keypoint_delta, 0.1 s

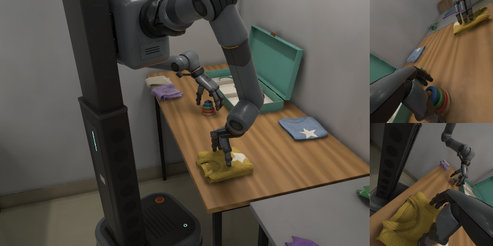R 96 670 975, 1 100 0, -30 0 96, 83, tips 17 -1 124, 28 97 125, 6 99 125, -17 98 121. L 71 680 1395, 0 100 0, -85 0 52, 87, tips 17 5 124, 28 -98 125, 6 -98 125, -13 -40 67. Base. Camera 725, -3 48 88, 100 5 0

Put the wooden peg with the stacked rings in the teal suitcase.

R501513500500499497498500505t500497500i500500500m500499500r500500500 L500518500497501502504500497t500500500i500500500m500500500r500500499
